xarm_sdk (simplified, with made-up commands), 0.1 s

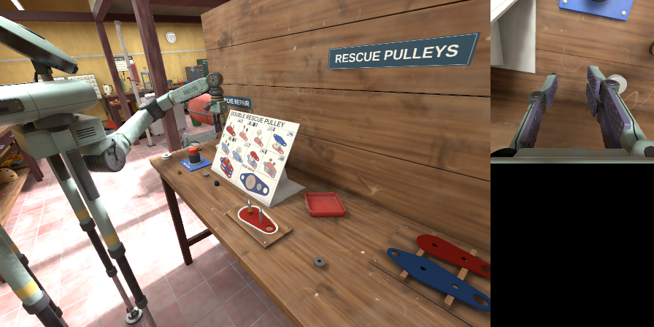R 738 -163 153, -1 0 -100, 14 99 0, 41. Base. Camera -69 -945 467, 71 56 -42, 59 -80 -8
arm.set_servo_cartesian([737.7, -163.4, 153.1, -179.9, -0.7, 171.7])
arm.set_gripper_position(290)
base.move(0.0, 0.0, 0.0)

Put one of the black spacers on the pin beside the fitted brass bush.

arm.set_servo_cartesian([766.3, -205.8, 133.1, -180.4, 0.1, 164.7])
base.move(0.1, 0.0, 0.0)
